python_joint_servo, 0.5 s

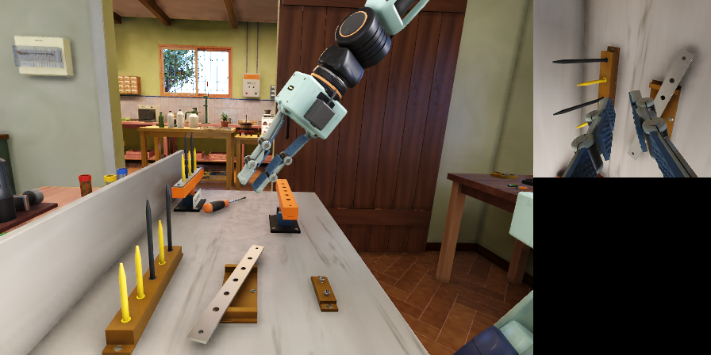R joints 42 16 33 128 37 6 10, 546 -56 183, 58 8 -81, -68 -49 -54, 21. Torso joints 347. Base. Camera 457 424 293, 14 -97 -22, -99 -15 3
arm.servo_j([0.737, 0.278, 0.575, 2.234, 0.642, 0.099, 0.182])
arm.gripper.move(0.021)
torso.move(0.347)
base.move(0.000, 0.000, 0.000)

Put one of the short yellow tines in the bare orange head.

arm.servo_j([0.168, 0.455, 0.138, 1.949, -0.010, 0.184, 0.235])
